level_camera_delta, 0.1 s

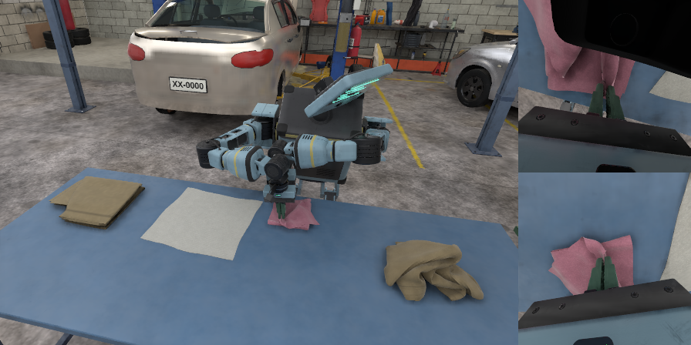R 100 739 933, 13 99 -2, -97 13 20, 2. L 114 738 1048, 13 99 -2, -97 14 20, 8. Base. Camera 1588, 1 51 86, 100 -2 0

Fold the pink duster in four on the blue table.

R500501500500500500498 L500500500500500501497
